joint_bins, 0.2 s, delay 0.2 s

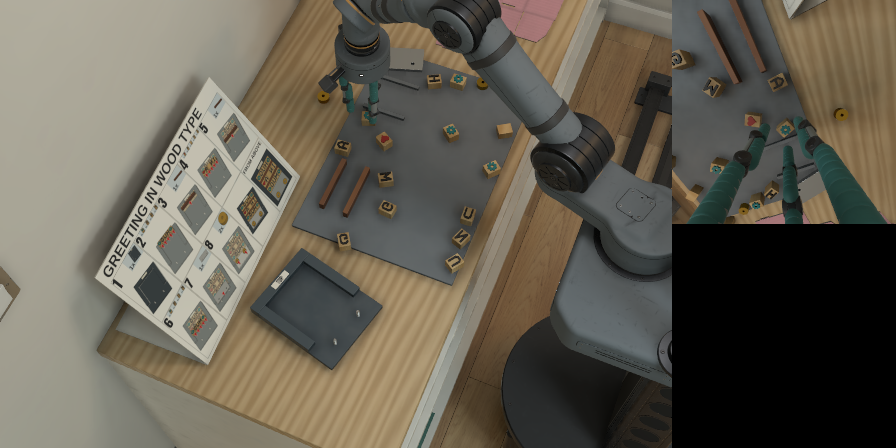R joints 18 -4 43 85 -16 61 39, 625 -152 74, 0 0 -100, 94 34 0, 44. Torso joints 724. Base. Camera 142 825 1644, 24 -40 -88, -91 -41 -6

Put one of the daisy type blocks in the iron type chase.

128 128 128 128 128 128 128 87 128 128 128 128
